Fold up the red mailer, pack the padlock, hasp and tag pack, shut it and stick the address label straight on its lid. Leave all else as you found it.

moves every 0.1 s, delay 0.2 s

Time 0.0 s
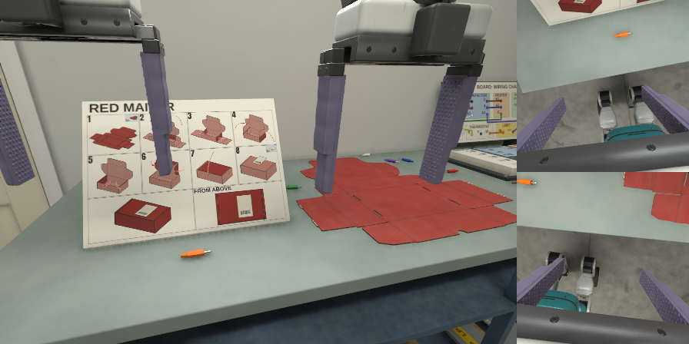C521 R534529315500600500598500518128e589485268 L456524310500600500598500518128e423479246 E489521

hold
R500498500 L500498500
R500494500e500494500 L500494500e500494500
R500488500e500486500 L500488500e499486500
R500482500e500481500 L500482500e499480500
R500477500e499479500 L500477500e501479500
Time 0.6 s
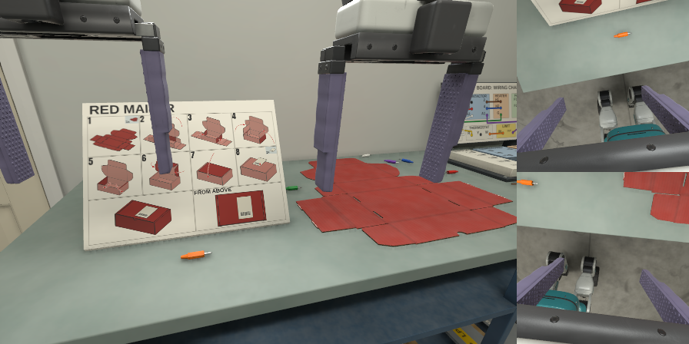C521 R534529315500600500598500518128e589485268 L456524310500600500598500518128e424480246 E489521

R500474500e498479500 L500474500e502479501
R500476500e499479500 L500475500e501480501
R500479500e500479500 L500479500e500480500
R500480500e500480500 L500481500e500480500
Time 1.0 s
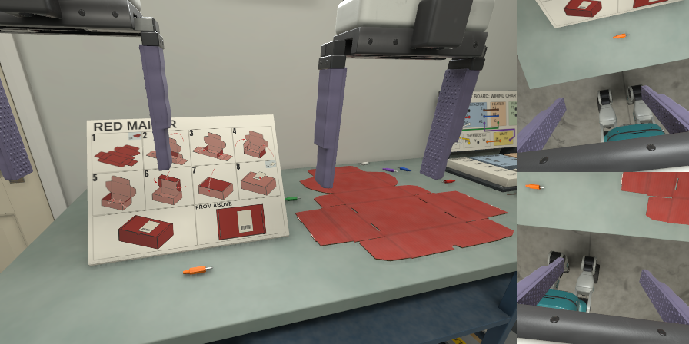C521 R534527315500600500598500518128e588486268 L456522310500600500598500518128e424480246 E489521

R500480500e500480500 L500480500e500480500
R500480500e500480500 L500479500e500480500
R500481500e500480500 L500481500e500480500
R500482500e501480500 L500482500e500480500
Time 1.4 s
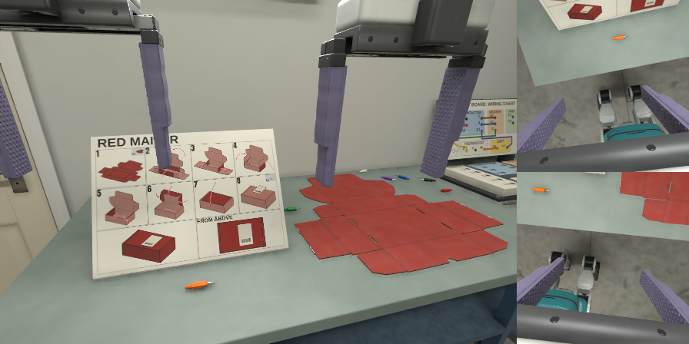C521 R534527315500600500598500518128e588485268 L456522310500600500598500518128e424481246 E489521

R500480500e500480500 L500480500e500480500
R500479500e500480500 L500479500e500480500
R500480500e500480500 L500481500e500480500
R500481500e500480500 L500481500e500480500
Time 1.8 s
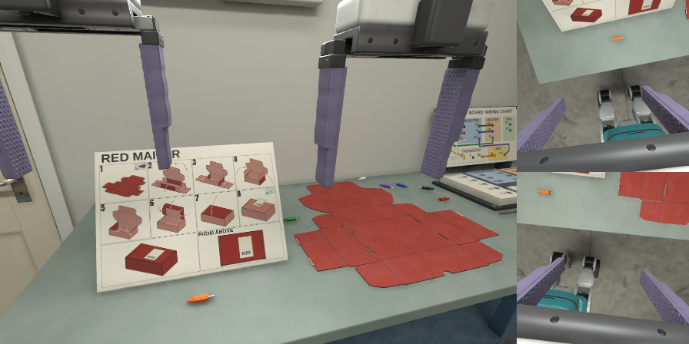C521 R534527315500600500598500518128e588485268 L456522310500600500598500518128e424480246 E489521

R500482500e501480500 L500481500e499480500
R500485500e502481500 L500485500e498480499
R500491500e502486500 L500491500e498485499
hold
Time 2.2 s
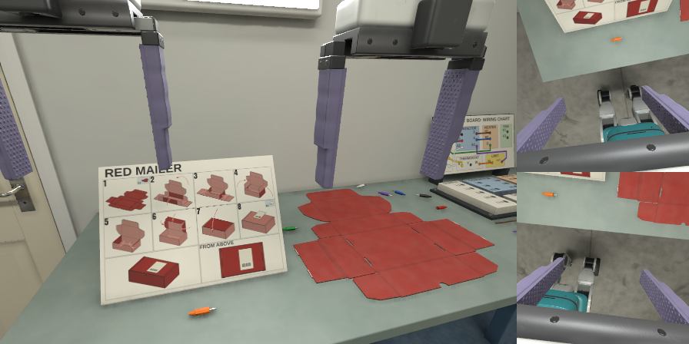C521 R534528315500600500598500518128e588485268 L456523310500600500598500518128e424480246 E489521

hold
hold
hold
hold
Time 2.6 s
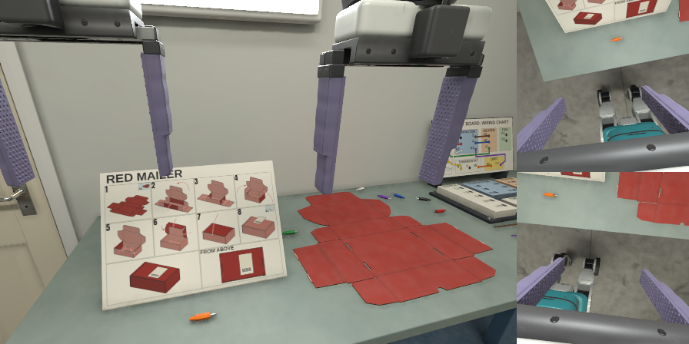C521 R534529315500600500598500518128e589485268 L456524310500600500598500518128e423479246 E489521

B500500499
B500500495
B500500488
L500500500 B500500479
B500500471
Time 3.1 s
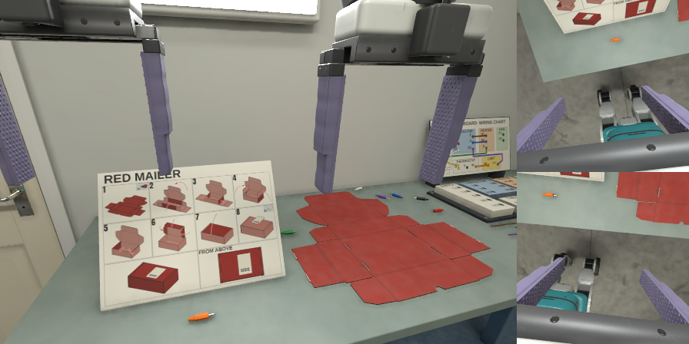C521 R534529315500600500598500518128e589485269 L456524310500600500598500518128e423479246 E489521

R501500500 B500500464
L501500500 B500500457
B500500451
B500500445
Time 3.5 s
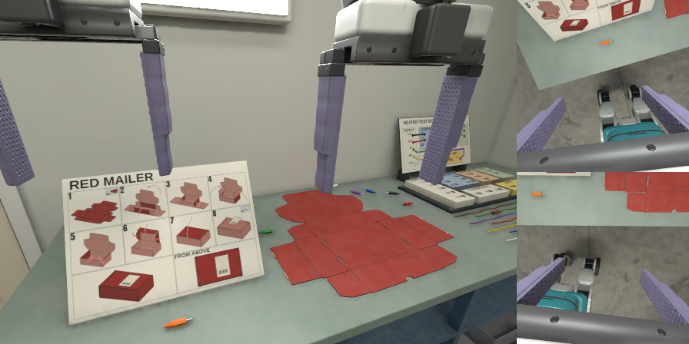C521 R534529315500600500598500518128e588485270 L456524310500600500598500518128e423479245 E489521

R501499499 B500500439
B500500434
L501499501 B500500429
B500500426
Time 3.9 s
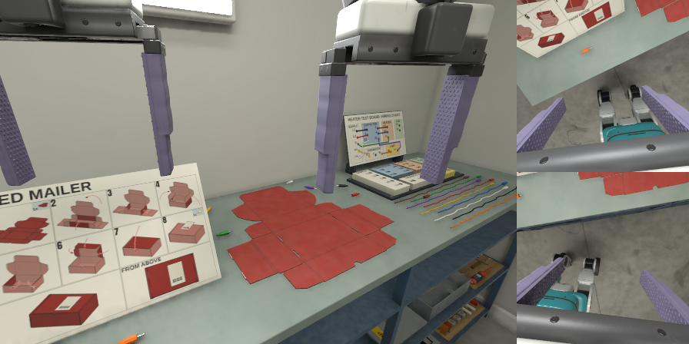C521 R535529314500600500598500518128e588485270 L456524310500600500598500518128e423479244 E489521

B500500423
R500500500 B500500421
B500500419
B500500419
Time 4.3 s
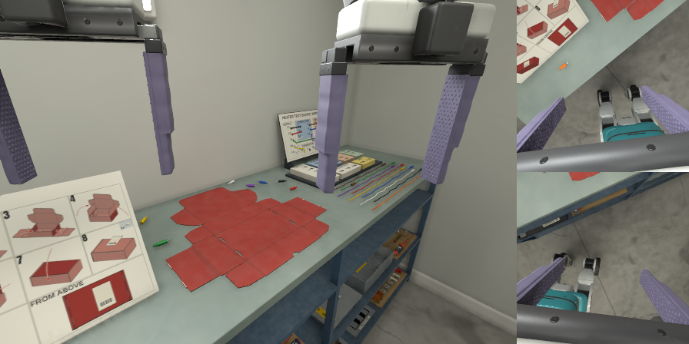C521 R535529314500600500598500518128e587485271 L457524310500600500598500518128e423479244 E489521

B500500419
B500500419
B500500421
B500500424
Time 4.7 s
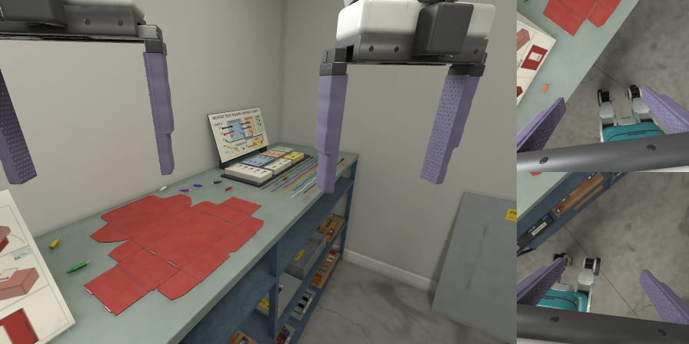C521 R535529314500600500598500518128e587485271 L457524310500600500598500518128e423479244 E489521

R500500500 B500500427
B500500430
B500500435
B500500440
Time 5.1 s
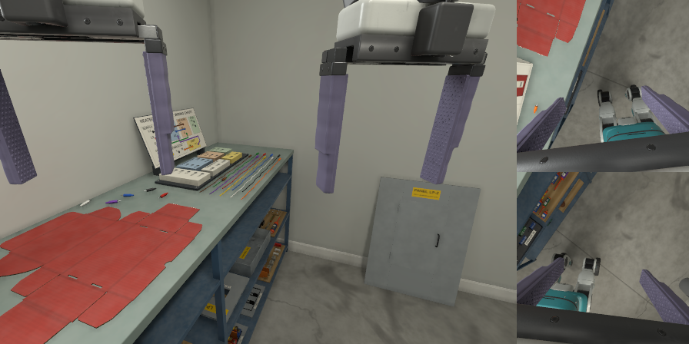C521 R535529314500600500598500518128e588485270 L457524310500600500598500518128e423479244 E489521

B500500446
L499500499 B500500452
B500500459
R499500500 B500500466
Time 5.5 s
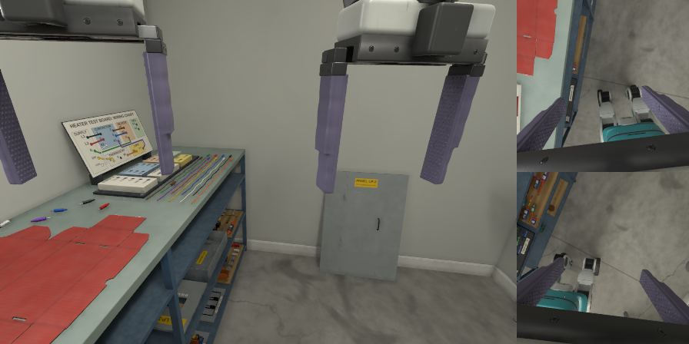C521 R535529314500600500598500518128e588485270 L457524310500600500598500518128e423479245 E489521

B500500474
B500500482
L499500500 B500500489
R499500500 B501500496
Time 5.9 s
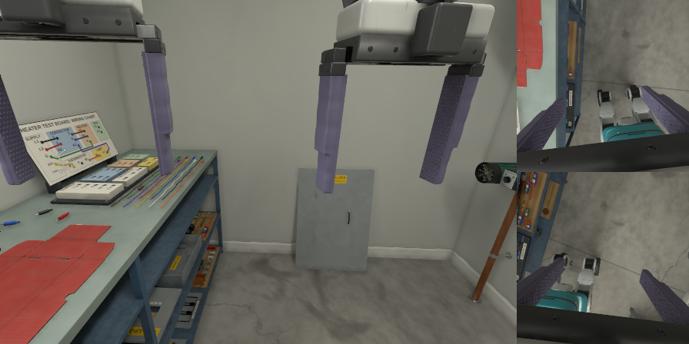C521 R535529314500600500598500518128e589485269 L456524310500600500598500518128e423479246 E489521

B505500500
B512500500
B520500500
B528500500
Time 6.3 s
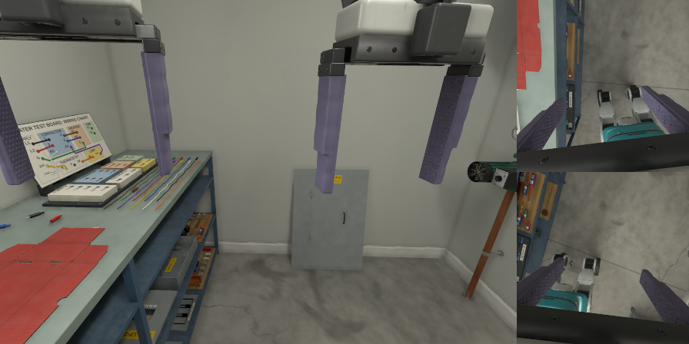C521 R534529315500600500598500518128e589485268 L456524310500600500598500518128e424479246 E489521

B535500500
L499501501 B541500500
B547500500
B552500500
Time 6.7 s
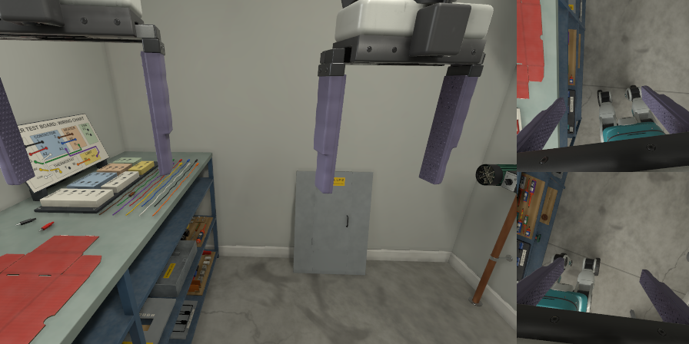C521 R534529314500600500598500518128e589485266 L456524310500600500598500518128e424479244 E489521

B557500500
B561500500
B564500500
B567500500
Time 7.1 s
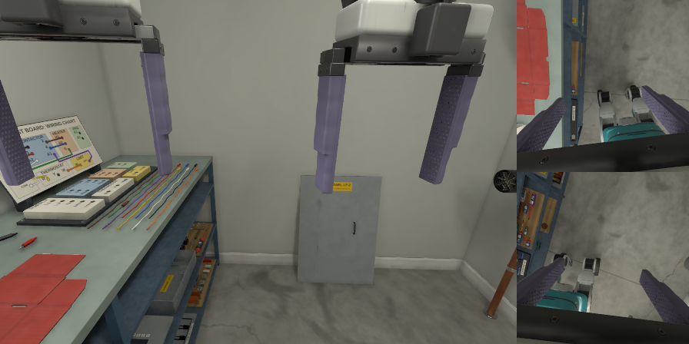C521 R534529314500600500598500518128e590485265 L456524310500600500598500518128e424479243 E489521

B569500500
B570500500
B570500500
B570500500
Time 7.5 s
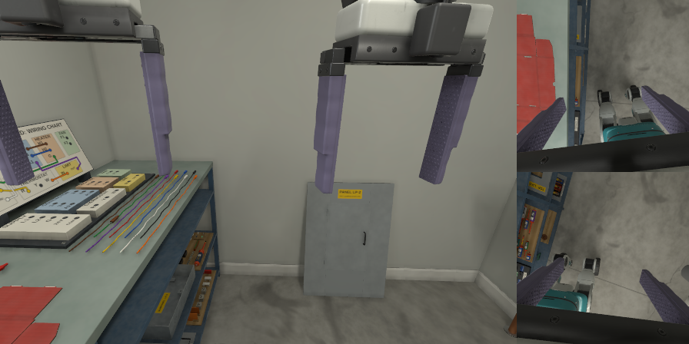C521 R534529314500600500598500518128e589485268 L456524310500600500598500518128e423479246 E489521

B568500500
B565500500
B562500501
B559500501
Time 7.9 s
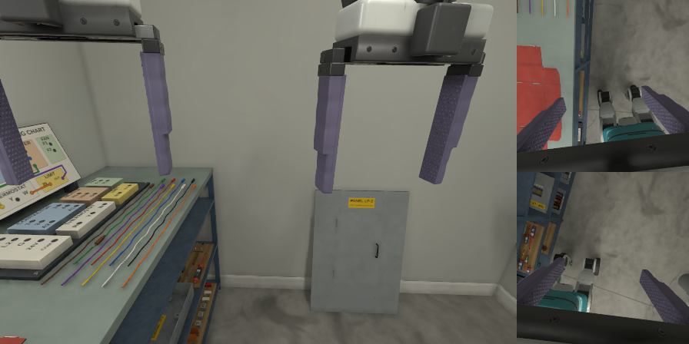C521 R534529314500600500598500518128e590485264 L456524310500600500598500518128e424479242 E489521

B554500500
B548500500
B542500500
B537500500
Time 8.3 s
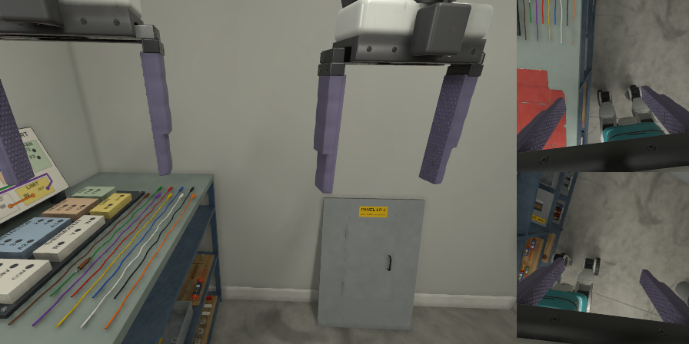C521 R534529314500600500598500518128e589485265 L456524310500600500598500518128e424479243 E489521

B530500500
B522500500
B515500500
B508500500
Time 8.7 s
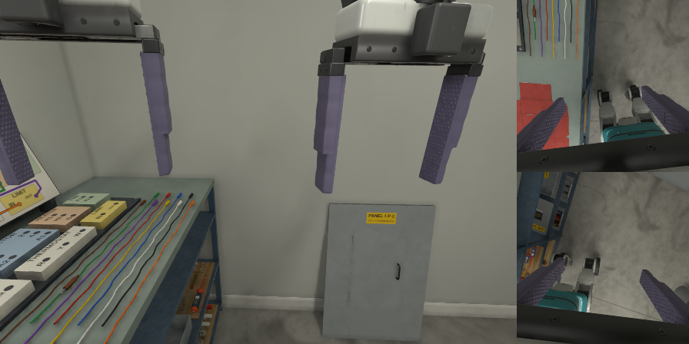C521 R534529314500600500598500518128e589485266 L456524310500600500598500518128e424479244 E489521

B502500502
B499500507
B499500515
B500500523
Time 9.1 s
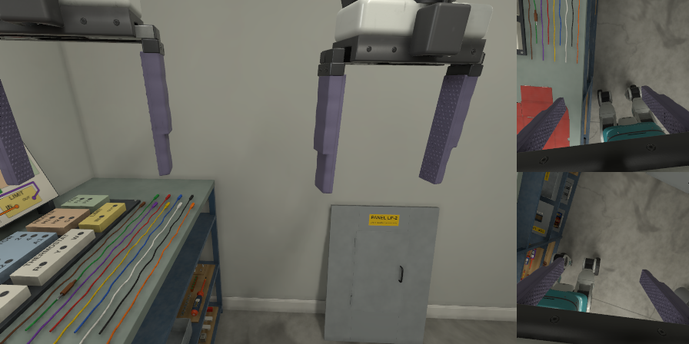C521 R534529314500600500598500518128e589485268 L456524310500600500598500518128e423479246 E489521

R499500501 B501500531
R499500501 L499500500 B501500538
B500500544
B500500551
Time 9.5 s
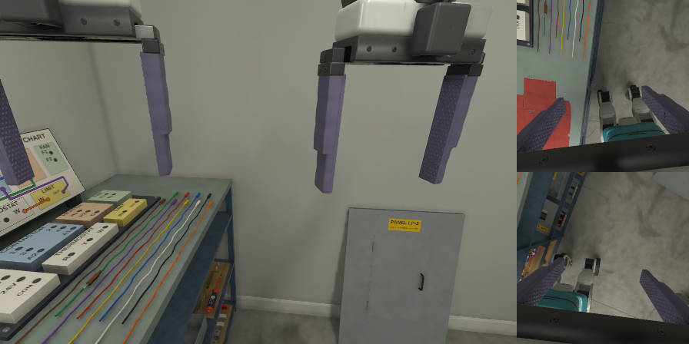C521 R534529315500600500598500518128e590485267 L456524310500600500598500518128e424479247 E489521

B500500557
R499500500 B500500562
B500500566
B500500570
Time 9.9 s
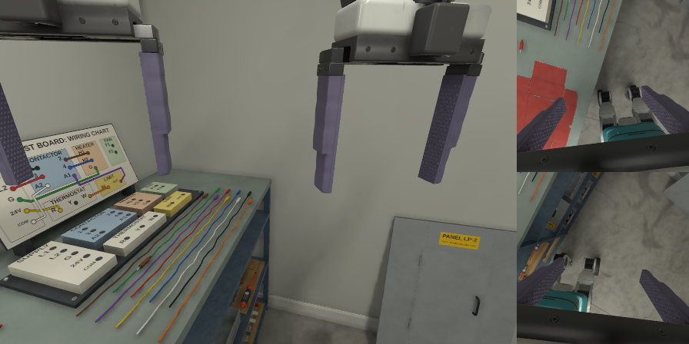C521 R534529315500600500598500518128e590485266 L456524310500600500598500518128e424479248 E489521

L499500500 B500500574
B500500577
B500500580
R499500500 L500500499 B500500581
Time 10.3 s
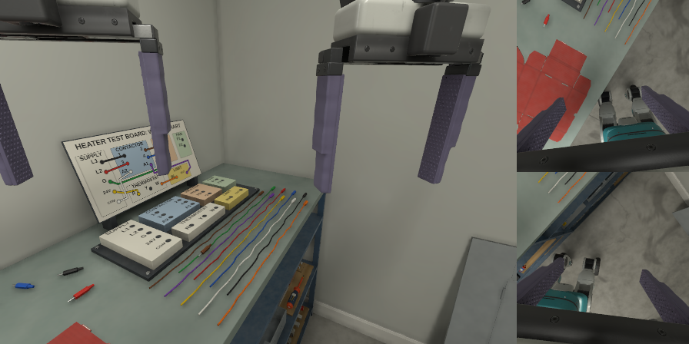C521 R534529315500600500598500518128e588484268 L456524310500600500598500518128e423479246 E489521

B500500582
R500500500 B500500581
B500500581
B500500579
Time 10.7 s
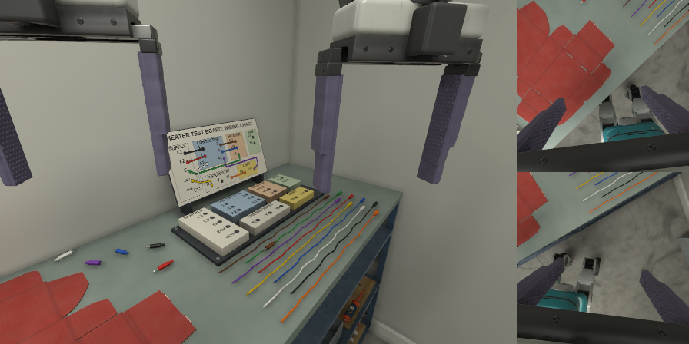C521 R534529315500600500598500518128e590484266 L456524309500600500598500518128e424479248 E489521

B500500577
B500500575
B500500571
B500500567
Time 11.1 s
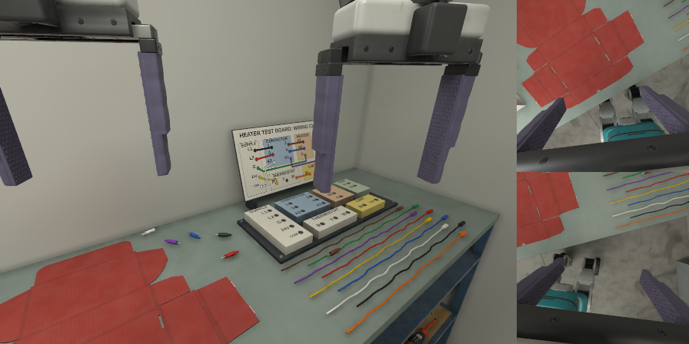C521 R534529315500600500598500518128e590484266 L456524309500600500598500518128e424479248 E489521

B500500562
B500500557
B500500551
R501500500 L501500500 B500500544
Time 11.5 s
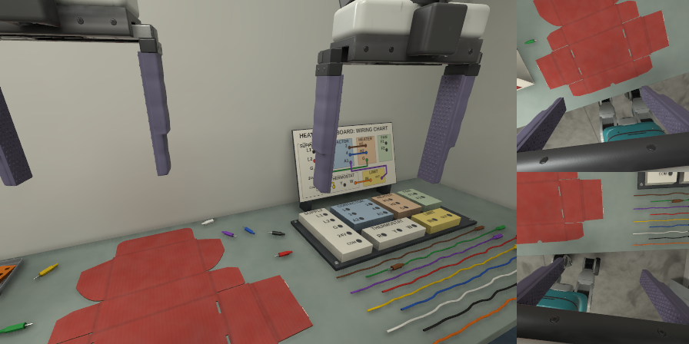C521 R534529315500600500598500518128e590484267 L456524309500600500598500518128e424479247 E489521

B500500537
B500500531
B500500524
L500500501 B500500516
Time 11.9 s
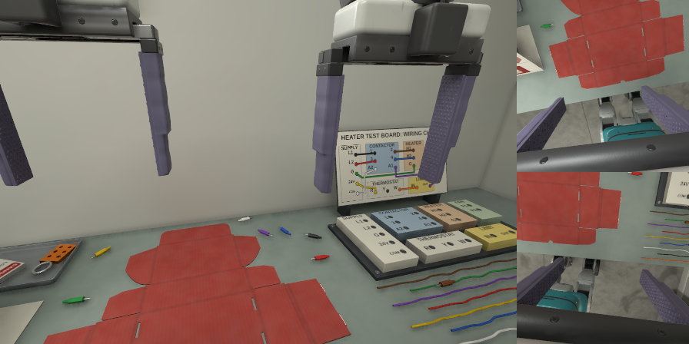C521 R534529315500600500598500518128e589485267 L456524309500600500598500518128e423479247 E489521

R501500499 L501500501 B500500508
hold
R501500500
hold
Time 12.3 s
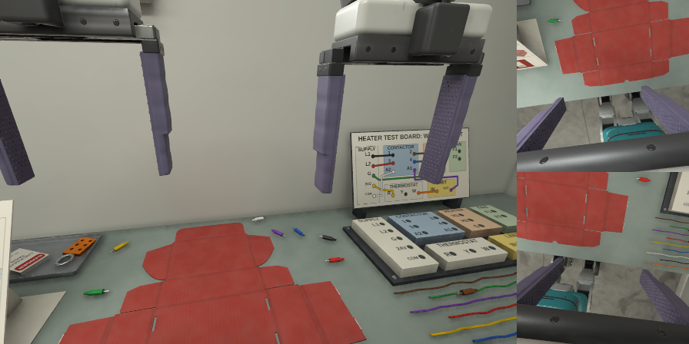C521 R534529314500600500598500518128e589485268 L456524310500600500598500518128e423479246 E489521

hold
E501502
E509518
E523545
E536570
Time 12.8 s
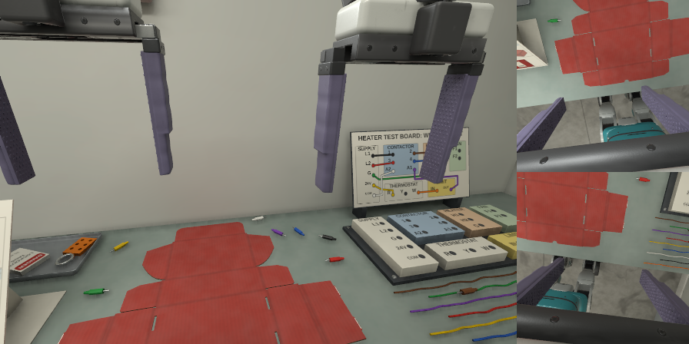C521 R535529314500600500598500518128e589485268 L457524310500600500598500518128e423479246 E489521

E540578
E532563
hold
hold
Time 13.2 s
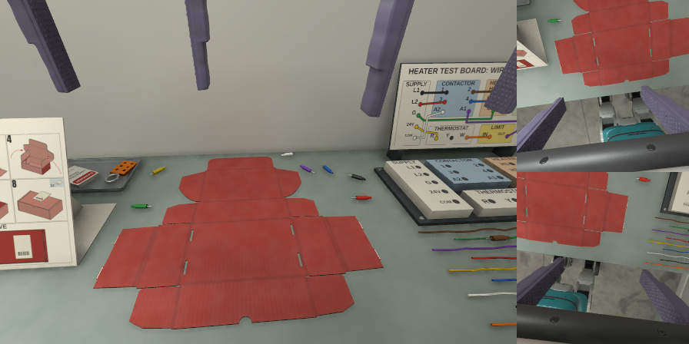C537 R547522310500600500600500503128e594478256 L469518316500600500600500503128e427473258 E498537

hold
hold
hold
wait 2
R488503526506514513496e512512509 L506507525505485488496e479512513
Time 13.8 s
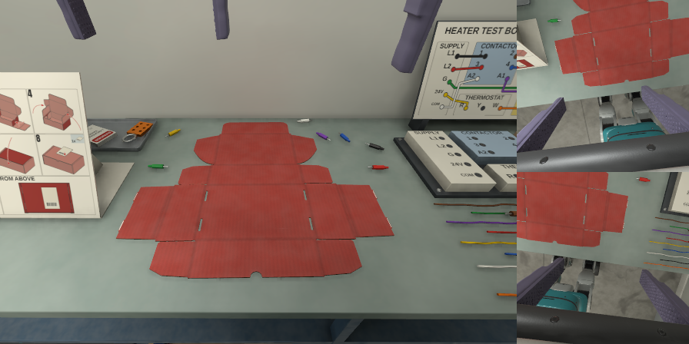C542 R550520308500600500600500499128e595476252 L473516319500600500600500499128e428471262 E500542

R476504552512529526500e524525515 L512512551509471475500e462520519
R476499564513534531500e526525511 L510509561509466470500e459523516
R482490563512534532500e522520503 L507501558508465469500
R490480560511534534500e521517498 L503491554507465468500
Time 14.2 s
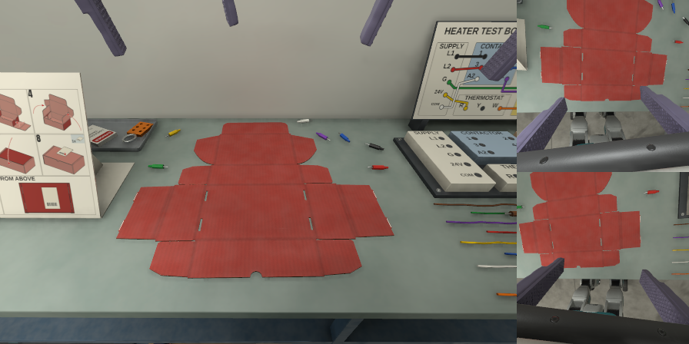C542 R544522323478596514593525473128e600481256 L476519332522597511594476525124e421475267 E500542

R497473560510533535500e520516496 L499484553506466467500
R504467560509531536500e519515495 L494479553505468466500
R511462558509530537500e517514495 L489473550504469465500
R518456553508529539500e515514494 L484468546503471463500
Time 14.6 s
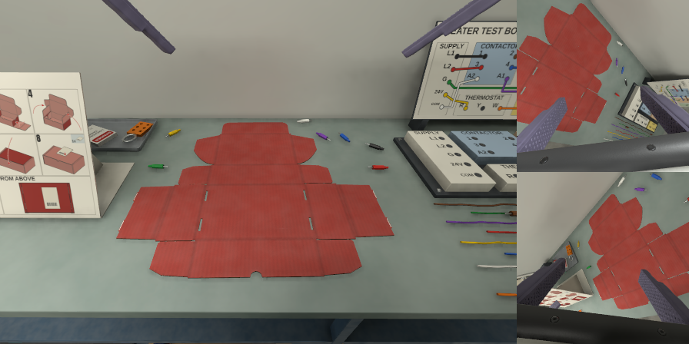C542 R541512349449573546546568444124e608489257 L477515356552576539548437560124e406482268 E500542

R523452548508527541500e513513495 L480464542503472462500
R529450544508524542500e511511496 L475461538502474460500
R535449539508521543500e508508497 L472458534502477459500
R539449533508519544500 L469459528502479458500
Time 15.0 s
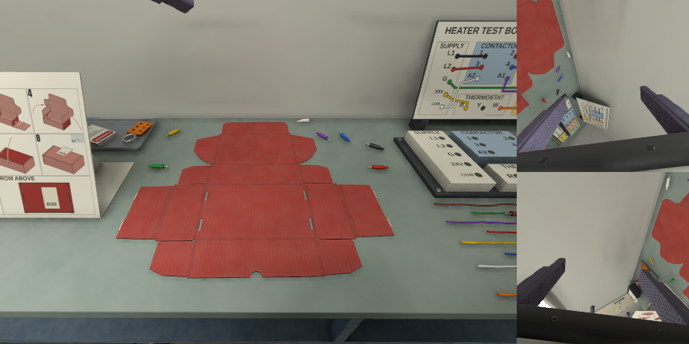C542 R549493372444533576476581447124e614494255 L470500376562542566480427565124e396487266 E500542

R541452528508517545500 L468460524502481457500
R542457521508514546500 L467461518502484457500
R542465516507511546500 L466467514501487456500
R541477513503508547500 L468476511498490455500
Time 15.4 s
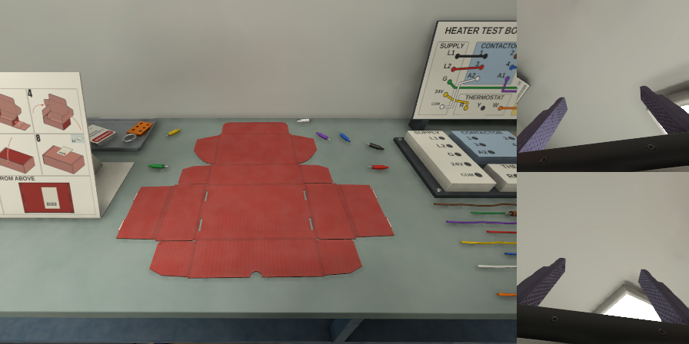C542 R566472385460489591418549469124e616497255 L456482388553502585423460549124e390491263 E500542

R540489513500506547500e500508510 L469485509494492456500
R541500512499506547500e502514513 L469495509492492456500
R542512512497507547500e501513513 L469504508491492456500
R539524513496507547500e498510513 L469515508490492456500e496513507
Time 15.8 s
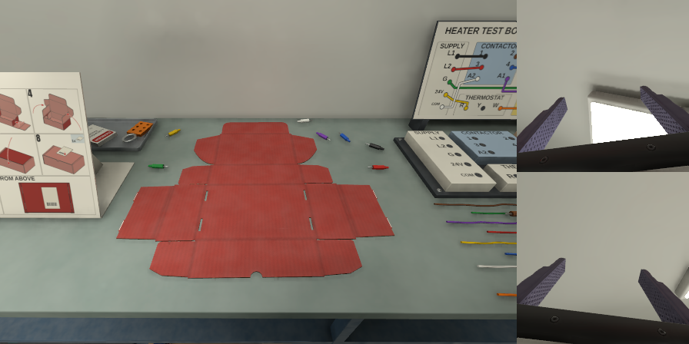C542 R584464391488466593403482481124e616498257 L442473393532479593410523536124e387495264 E500542

R535535512496508546500e495508513 L470524508490491456500e497513509
R530547511494509545500e494507514 L473535506488490457500
R525557508492510545500e493506515 L479543503486489458500
R517565504491512543500e492506515 L483553499485488459500
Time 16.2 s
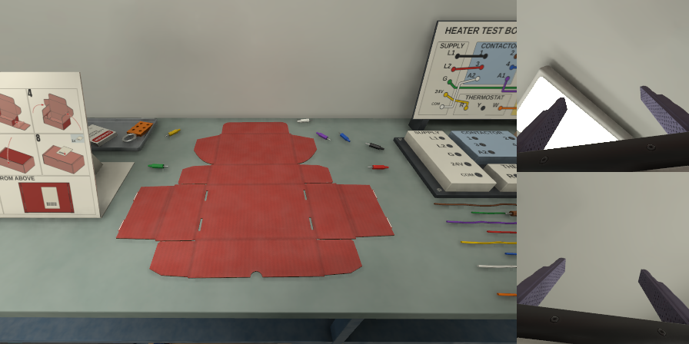C542 R601476396521475595438422493124e615503263 L429482396505483598443580517124e386499266 E500542

R506569500489513539500e490505515 L490561495483487461500
R492568494488512537500e488503515 L498564490481485463500
R479563489488511536500e487502515 L509563485481485465500
R466557488487509533500e486502515 L524557481481488467500
